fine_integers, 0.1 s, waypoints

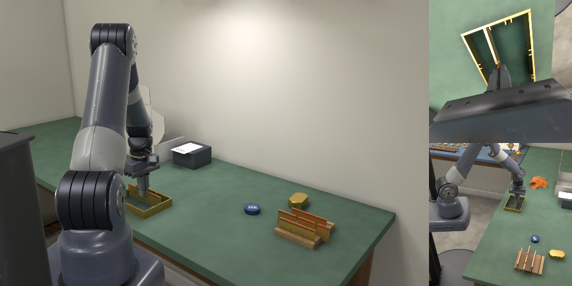R 498 145 859, 0 -1 -100, -94 35 0, 3. Base. Camera -490 -441 1412, 89 31 -32, 33 -94 0
49843,14517,85941,17841,-25810,73,348,0,0,0

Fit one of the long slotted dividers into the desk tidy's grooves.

49798,14493,85776,17852,-25822,90,0,-2,9,-1
